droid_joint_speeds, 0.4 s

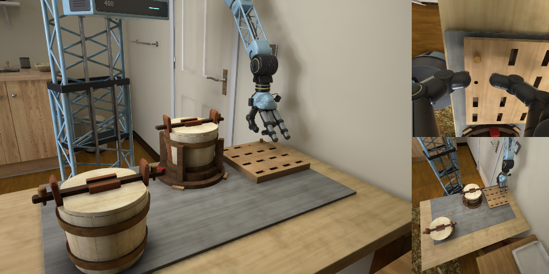R joints -67 86 -41 95 90 38 -5, 588 353 86, 5 -2 -100, 93 -36 6, 27, tips 0 -26 158, 30 125 157, 0 24 160, -30 123 159. Torso joints 866. Base. Camera 1129 -683 471, -59 73 -34, 77 63 3

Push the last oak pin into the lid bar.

[0.00, 0.07, 0.02, -0.11, -0.02, -0.01, 0.09, 0.83, 0.000, 0.000, 0.000, 0.000, 0.000, 0.000, 0.000, 0.000, 0.000, 0.000, 0.000, 0.000, -0.004, 0.000, 0.000, 0.000]
